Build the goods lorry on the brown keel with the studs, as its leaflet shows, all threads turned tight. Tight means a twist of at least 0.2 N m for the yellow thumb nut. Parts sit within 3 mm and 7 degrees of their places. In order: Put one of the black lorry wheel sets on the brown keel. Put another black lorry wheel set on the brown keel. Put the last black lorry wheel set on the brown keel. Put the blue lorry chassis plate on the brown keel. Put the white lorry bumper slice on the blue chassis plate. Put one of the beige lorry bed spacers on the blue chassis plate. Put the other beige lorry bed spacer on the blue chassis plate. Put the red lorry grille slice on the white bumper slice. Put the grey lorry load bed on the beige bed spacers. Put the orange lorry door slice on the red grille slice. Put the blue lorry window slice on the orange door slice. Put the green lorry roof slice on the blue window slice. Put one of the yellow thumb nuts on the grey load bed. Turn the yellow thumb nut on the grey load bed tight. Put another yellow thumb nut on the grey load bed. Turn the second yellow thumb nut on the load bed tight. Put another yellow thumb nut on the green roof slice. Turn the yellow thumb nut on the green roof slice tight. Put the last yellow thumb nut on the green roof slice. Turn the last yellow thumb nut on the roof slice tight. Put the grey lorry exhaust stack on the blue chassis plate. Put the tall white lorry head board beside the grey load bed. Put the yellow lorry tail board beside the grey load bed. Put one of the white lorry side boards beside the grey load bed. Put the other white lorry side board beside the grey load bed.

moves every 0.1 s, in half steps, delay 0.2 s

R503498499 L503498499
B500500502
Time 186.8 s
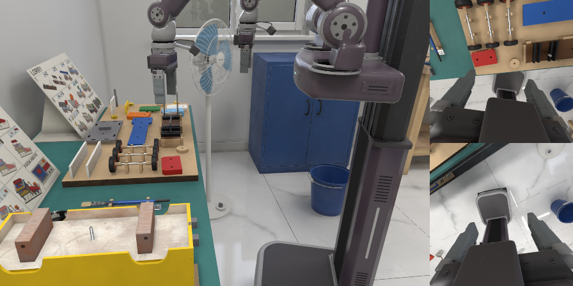C523 R528558560500600500517500598094e568444560 L464566489500600500518500598094e517465479

B501498509
B503496518
B504495527
B505494536
B507492544
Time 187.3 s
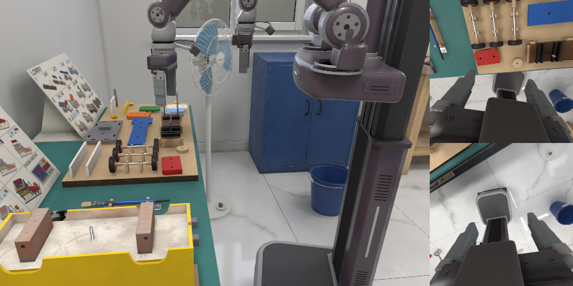C523 R526558558500600500514500599094e567444560 L464566485500600500514500599094e517465478

B508490552
B509489559
B510489565
L502498501 B511488570
B511487574
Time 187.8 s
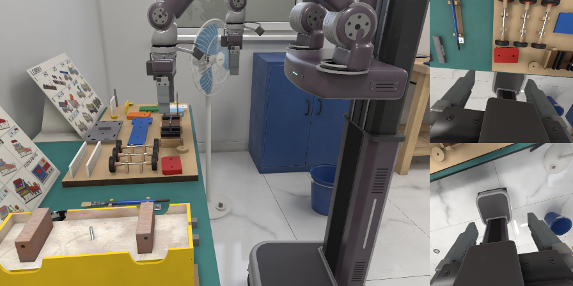C523 R514558547500600500492500600094e552444557 L469566462500600500493500600094e522465466

B511486578
B512486581
B513485582
B513485582
B512486581
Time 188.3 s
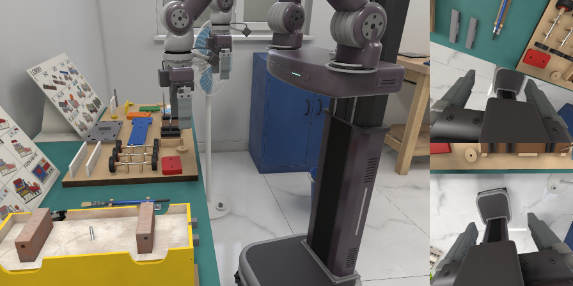C523 R503558531500600500467500594094e539444551 L482566437500600500467500594094e531465456

B512486579
B512486577
B511487574
B510488568
B510489562
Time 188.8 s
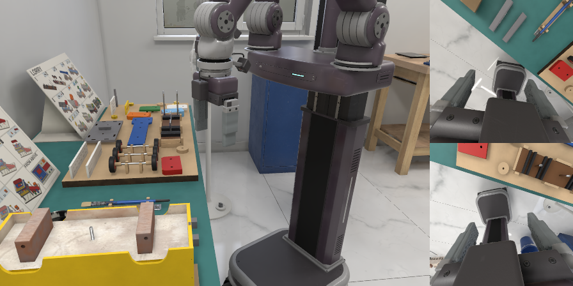C523 R496558509500600500440500580094e524444539 L503566413500600500441500580094e545465446

B509490556
B507491549
B506492542
B505494533
B503496524
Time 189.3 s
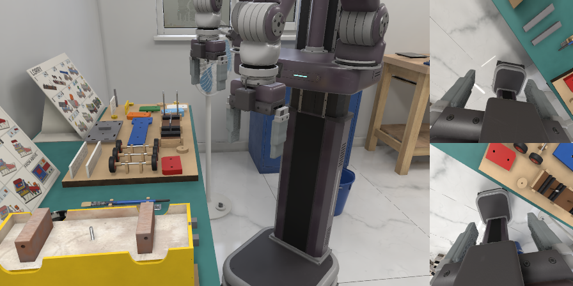C523 R495558491500600501424500565094e515444526 L524566400500600500424500565094e559465441

B502497515
hold
hold
hold
hold
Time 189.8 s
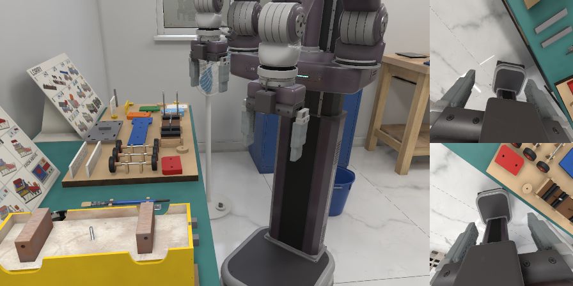C523 R495558488500600500421500561094e513444523 L529566398500600500421500561094e561465440

R488500497500496500500
R469504490500490500460
R443508480500482500460
R421512472499474502460
R409514468499470502467
R403514468499468502500
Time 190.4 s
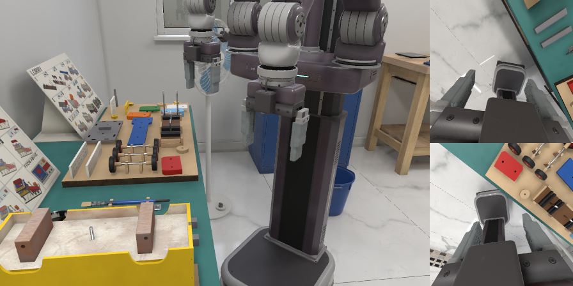C523 R489559485501600501416500555061e509445520 L529566398500600500421500561094e561465440

R401512467499466502500
R402514465499466502500
R400514464499468502500
R400514464498468504500
R402514465498466504500
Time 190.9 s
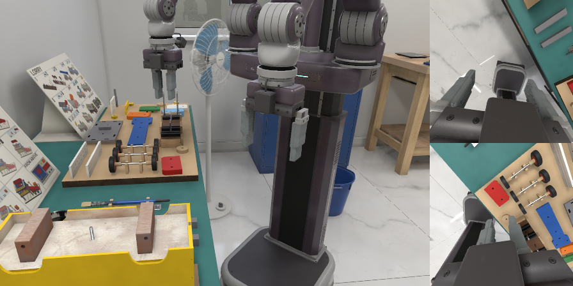C523 R463563476501600501404501528028e494454511 L529566398500600500421500561094e561464440

R403514466498468504500
R407516468499470502500
R414520471499472502500
R439522478498478504500
R467520487498488504500
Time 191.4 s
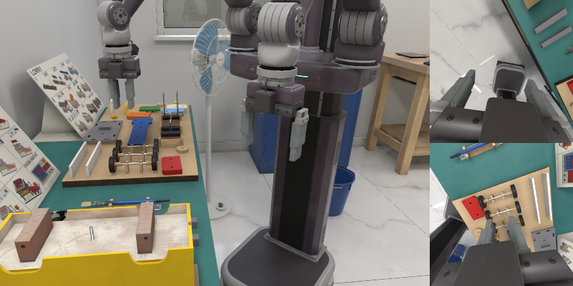C523 R436567467501600500400501498028e478469504 L529566398500600500421500561094e561464441

R487510494
R498500499499498502500
hold
hold
hold
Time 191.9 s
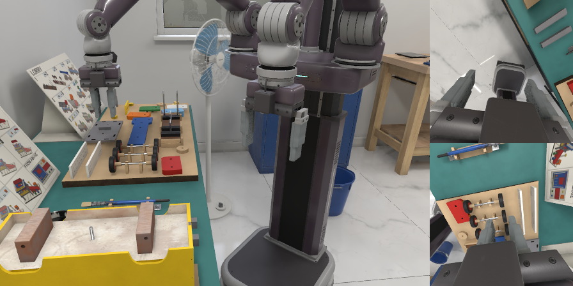C523 R427571463501600500401501487028e472478501 L529566398500600500421500561094e561464441

hold
hold
hold
R504496502
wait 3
R504502502 L502502501
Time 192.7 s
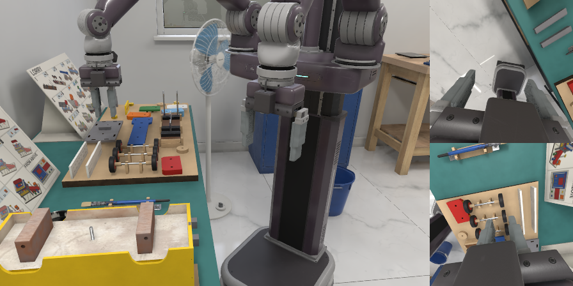C523 R427571463500600500401500487028e472478502 L529566398500600500421500561094e561464441

R504512502e500516500 L502512501e499518497
R502528501e500534500 L502528501e498534499
R502542501e498546499 L501542503e499546497
R502550501e497550496 L501552503e495550496
R501546503e498546499 L502546501e497546496
R501542503e498544499 L504542502e499544497
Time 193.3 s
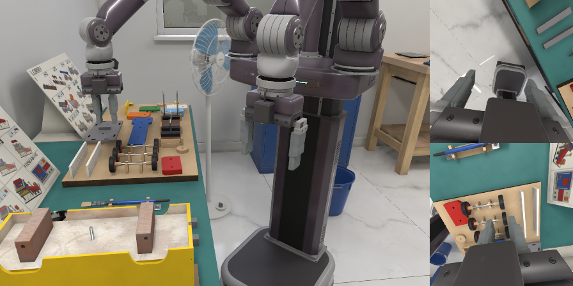C523 R427577463500600500401500487028e472484501 L528572398500600500421500561094e561470440

R504536502e500542500 L504536502e500542500
R504536502e500544500 L502538501e498544499
R502538501e500544500 L502538501e498544499
R502540501e498546499 L502540501e498544499
R502534501e500542500 L502534501e500540500
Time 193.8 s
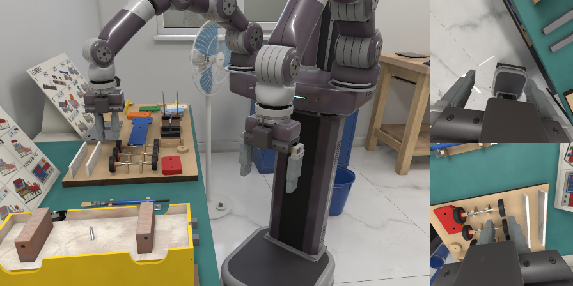C523 R427590464500600500401500487028e472497501 L529586398500600500421500561094e561484440

R502520501e502530501 L501522503e501532503
hold
hold
hold
hold
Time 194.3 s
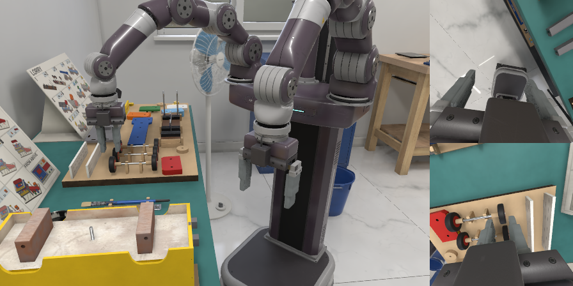C523 R427597463500600500401500487028e472503502 L528592398500600500421500561094e561490441

hold
R501510503
R501520503
R499530502
R499536502
